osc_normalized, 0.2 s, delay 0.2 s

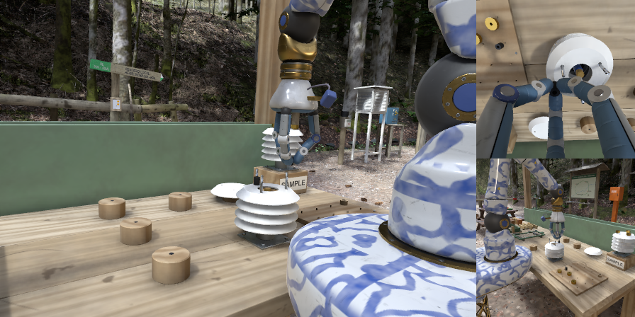R 376 -36 165, 0 0 -100, 56 83 0, 7, tips 0 -12 146, 10 5 146, -10 6 146. Camera -109 438 266, 80 -57 -16, -58 -82 4

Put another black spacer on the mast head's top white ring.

[-0.013, 0.136, 0.006, 0.009, 0.002, 0.030, 1.00, 0.000, 0.000, 0.000, 0.002, 0.008, 0.001, 0.000, 0.000, 0.000]
